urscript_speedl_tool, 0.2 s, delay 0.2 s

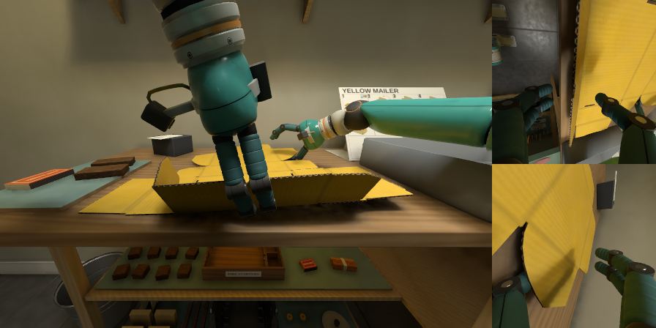R 117 112 557, -68 45 57, -35 -89 28, 63, tips 0 -41 146, 12 39 146, -12 39 146. L 12 88 207, 28 91 31, -4 -31 95, 64, tips 0 41 146, 12 -40 147, -12 -39 147. Base. Head 0 17. Camera 167, 0 30 96, 100 0 0

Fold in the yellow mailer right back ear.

speedl(in_tool([0.000, 0.000, 0.000, 0.00, 0.00, 0.00]), a=5) # right
rq_move(128) # right
set_thumb([0.000, 0.000, 0.000]) # right
set_index([0.000, 0.000, 0.000]) # right
set_middle([0.000, 0.000, 0.000]) # right
speedl(in_tool([0.103, 0.180, -0.010, 0.34, 0.40, -0.01]), a=5) # left
rq_move(126) # left
set_thumb([0.000, 0.000, 0.000]) # left
set_index([0.000, 0.000, 0.000]) # left
set_middle([0.000, 0.000, 0.000]) # left
set_base([0.000, 0.000, 0.00])
set_head([0.00, 0.00])
